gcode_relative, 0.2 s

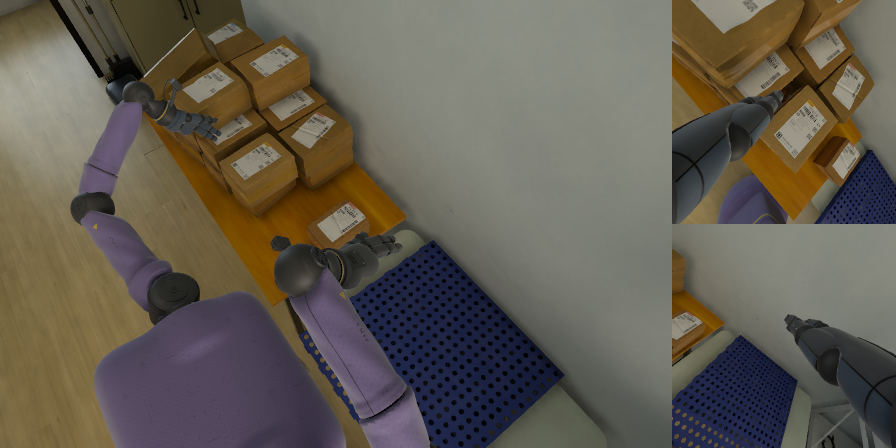R 414 9 496, 0 0 -100, 100 0 0, 26, tips 52 88 63, 26 129 85, 7 129 85. L 392 611 320, 34 -83 -44, -34 -55 77, 27, tips 52 -88 63, 26 -131 84, 7 -131 84. Camera 232 -241 1198, 27 43 -86, 81 -58 -4

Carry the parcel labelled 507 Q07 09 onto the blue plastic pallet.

T1 G91 G1 X0.0 Y0.0 Z0.0 A0.0 B0.0 C0.0 S25.7
T2 G91 G1 X2.5 Y3.0 Z-6.0 A-1.8 B1.3 C2.1 S26.9
